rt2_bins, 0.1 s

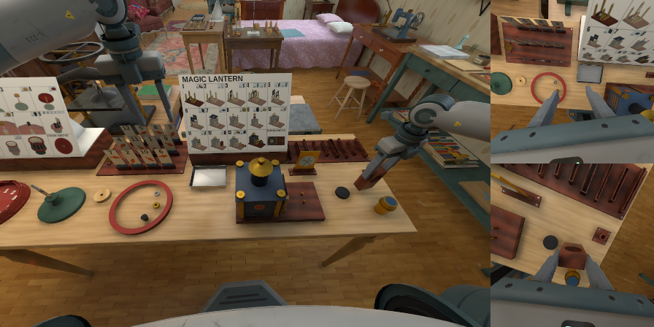R 487 -506 106, 0 0 -100, 19 -98 0, 60. L 585 216 312, 0 0 -100, 18 -98 0, 68. Base. Camera 132 -8 621, 65 -5 -76, -8 -100 0

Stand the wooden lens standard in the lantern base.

0 125 149 132 129 128 156 156 128 128 128 128 128 128 120 128 128 128
